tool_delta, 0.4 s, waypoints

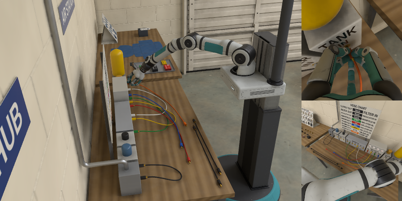R -214 1056 2172, -67 74 11, 74 63 24, 16, tips 0 -20 146, 11 -4 142, 9 10 143, -10 10 143, -12 -4 143. Base. Camera 1118, -3 49 87, 100 5 0

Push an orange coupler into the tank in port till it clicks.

R498496504500500500499t500528481i470510474m480473472r521475473l530510474 B500500500
